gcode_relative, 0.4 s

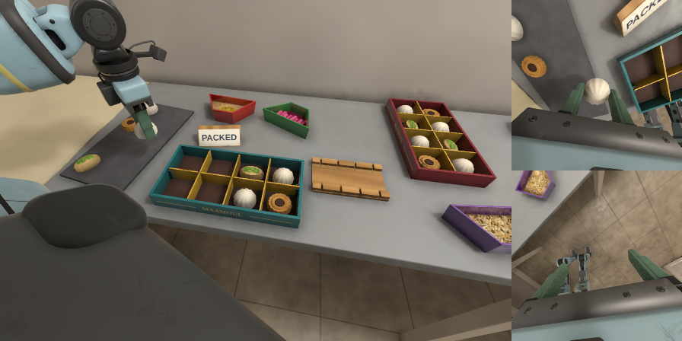R 396 -345 274, 0 0 -100, 0 -100 0, 110. L 389 491 92, 0 1 -100, -26 -96 -1, 45. Base. Camera 193 46 406, 55 39 -74, 58 -81 0

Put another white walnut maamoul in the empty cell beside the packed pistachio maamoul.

T2 G91 G1 X29.5 Y-87.7 Z0.4 A-0.3 B-0.3 C-2.5 S43.0
